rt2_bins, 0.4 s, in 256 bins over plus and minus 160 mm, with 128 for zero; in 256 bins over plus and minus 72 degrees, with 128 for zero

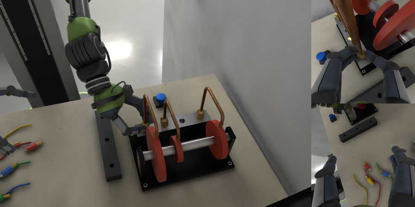R 523 -38 140, 26 63 -73, 87 -48 -11, 126, tips 0 -75 146, 12 74 147, -12 74 147. L 606 244 75, 41 61 -68, 75 -65 -13, 9, tips 0 12 143, 12 -12 144, -12 -17 146. Base. Camera 1001 100 658, -59 26 -76, 40 92 1

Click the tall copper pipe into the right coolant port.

0 127 128 128 128 128 128 0 128 128 128 128 128 128 128 128 128 128 128 125 128 128 128 231 128 150 140 128 112 135 128 107 136 128 128 128
